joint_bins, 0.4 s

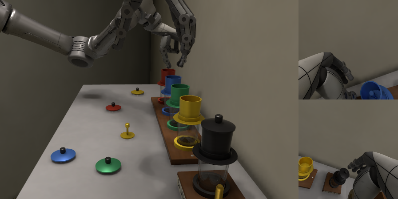R joints 88 51 -59 91 -116 90 -115, 685 -122 296, 0 0 -100, 99 -17 0, 104, tips 9 -10 133, 25 112 135, 7 113 135, -11 113 131. L joints 49 37 -29 100 20 -99 59, 751 286 188, 11 5 -99, -91 -40 -12, 26, tips 15 -29 134, 26 -71 135, 6 -71 135, -11 -43 69. Torso joints 679. Camera 704 -570 344, -4 95 -32, 100 5 2

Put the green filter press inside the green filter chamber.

128 128 128 128 128 128 128 255 128 128 128 128 128 128 128 128 128 128 128 128 121 148 145 110 134 142 116 63 128 128 128 128 128 128 128 128 128 128 128 128 128
